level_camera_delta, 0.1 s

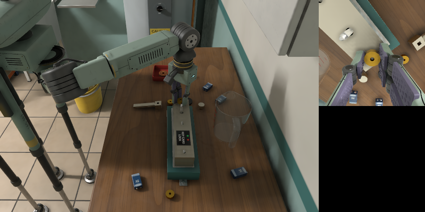R 69 587 668, 0 100 0, -75 0 66, 23. Base. Camera 702, -1 68 73, 100 2 0

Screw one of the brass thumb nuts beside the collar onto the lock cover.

R500499500500500500513
